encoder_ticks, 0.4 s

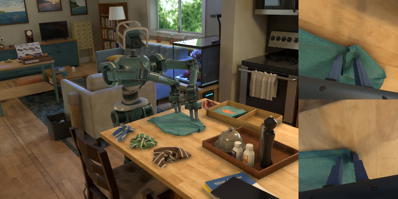R joints 99 -15 -114 84 87 -71 102, 386 133 15, 24 -7 -97, 2 100 -7, 22. L joints 96 21 -114 75 93 -60 -27, 583 107 21, 21 -6 -98, 97 16 19, 25. Torso joints 457. Base. Camera 1930 -1221 843, -77 55 -33, 59 80 -5
3170,1872,754,3006,3043,1237,3204,22,3135,2292,748,2900,3112,1365,1736,25,457,0,0,2048

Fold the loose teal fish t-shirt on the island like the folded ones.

3172,1881,750,3019,3040,1238,3207,13,3138,2297,747,2915,3107,1366,1747,11,457,0,0,2048
